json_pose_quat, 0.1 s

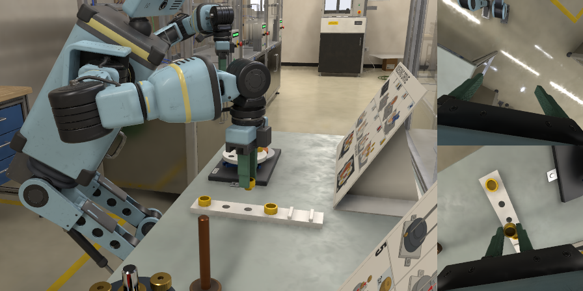R 409 -524 81, 1 0 -100, 49 87 1, 26. L 406 261 176, 0 1 -100, 0 100 1, 110. Base. Camera 310 -1318 422, 5 95 -32, 100 -5 -1
{"right": {"position": [0.409, -0.524, 0.081], "rotation": [0.005, 0.254, 0.967, 0.004], "gripper": 0.026}, "left": {"position": [0.406, 0.261, 0.176], "rotation": [0.001, 0.001, -1.000, -0.004], "gripper": 0.110}, "base": [0.000, 0.000, 0.000]}

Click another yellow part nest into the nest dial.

{"right": {"position": [0.414, -0.496, 0.115], "rotation": [0.005, 0.271, 0.963, 0.004], "gripper": 0.016}}
